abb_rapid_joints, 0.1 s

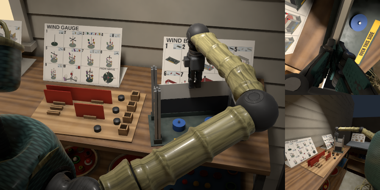R joints 111 42 72 88 106 89 -77, 829 -245 184, -1 0 -100, -86 -50 1, 3. Torso joints 516. Base. Camera -322 -611 1040, 70 38 -61, 45 -89 -3
MoveAbsJ [111.5,42.0,72.4,87.6,106.2,88.7,-77.4], vmax, fine, tool0;
g_MoveTo 2.6;
Set_torso [515.9];
Set_base [0.0,0.0,0.0];

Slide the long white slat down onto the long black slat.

MoveAbsJ [111.6,41.7,72.3,87.5,106.0,88.9,-77.3], vmax, fine, tool0;
g_MoveTo 17.6;
Set_base [0.1,0.0,0.0];
